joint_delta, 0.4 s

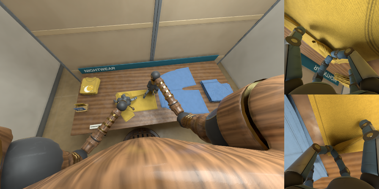R joints 58 16 -75 95 15 -99 -10, 582 -206 37, 0 0 -100, 87 49 0, 0, tips 0 -8 176, 119 0 175, -2 10 176, -119 0 175. L joints -74 -23 33 112 -13 -67 48, 532 101 39, 57 -1 -82, -82 1 -57, 0, tips 0 11 173, 116 0 177, 0 -8 172, -116 0 177. Torso joints 545. Base. Camera 97 -10 969, 44 -7 -89, -16 -99 0

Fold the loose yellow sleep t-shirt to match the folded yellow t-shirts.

R498501502498501499502518t500489503i526500483m502508504r473500482 L500499499501500500501500t500485490i500500500m500523483r500500500 B500500500
